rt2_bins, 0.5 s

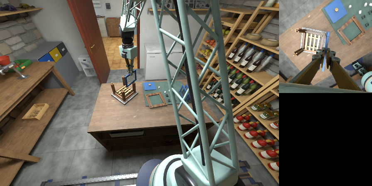R 797 228 1200, -1 -2 -100, -67 -74 2, 6. Base. Head -5 47. Camera 60 204 1707, 68 -6 -73, -8 -100 0

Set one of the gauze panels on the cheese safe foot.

0 130 151 113 126 127 119 255 128 128 128 128 128
